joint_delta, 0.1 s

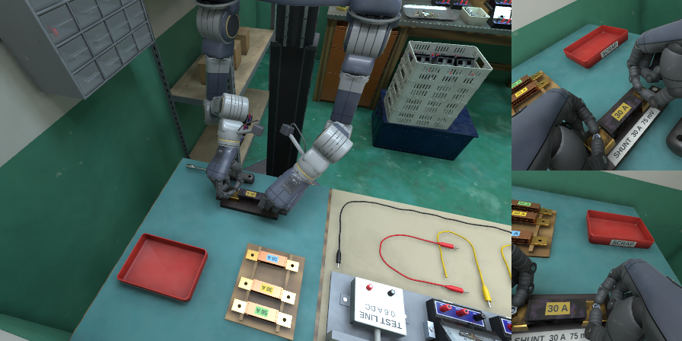R joints 18 13 -48 115 -11 -87 63, 461 -62 39, 15 33 -93, 90 -43 -1, 0, tips 18 35 106, 19 56 108, 6 44 69, -9 40 61, -21 39 55. L joints -6 18 -2 104 28 -89 -2, 461 36 40, -16 -34 -93, -90 43 0, 0, tips 17 -35 106, 19 -56 108, 6 -43 69, -10 -40 62, -21 -39 56. Torso joints 521. Base. Camera 847 106 633, -62 -17 -77, -25 97 0

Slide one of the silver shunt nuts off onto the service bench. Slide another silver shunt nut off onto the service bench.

R608510504489722563226500t500503499i500496498m500500497r500500497l501501498 L437440479576308562752500t500498499i500503499m500500498r500499498l500499499 B500500500
